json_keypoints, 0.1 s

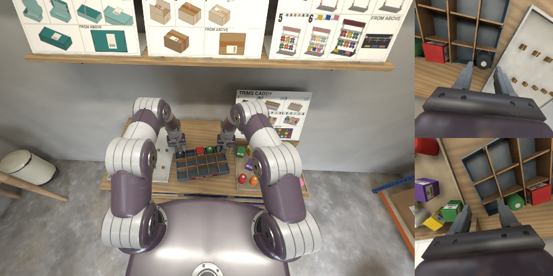R 500 -77 936, 1 0 -100, 1 100 0, 59. L 492 189 935, -1 1 -100, -21 98 1, 47. Base. Camera 17 4 1755, 56 2 -82, 4 -100 0
{"right": {"points": [499.3, -77.0, 1055.9, 499.6, -116.1, 935.8, 500.5, -37.6, 935.9]}, "left": {"points": [492.7, 188.0, 1054.6, 484.5, 221.8, 934.9, 498.9, 155.9, 934.3]}, "base": [0.0, 0.0, 0.000]}

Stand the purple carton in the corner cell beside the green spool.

{"right": {"points": [479.3, -131.9, 1056.6, 474.2, -170.6, 936.5, 486.1, -93.0, 936.7]}, "left": {"points": [492.6, 188.0, 1054.7, 484.3, 221.8, 935.0, 498.7, 155.9, 934.4]}, "base": [-0.1, 0.0, 0.000]}
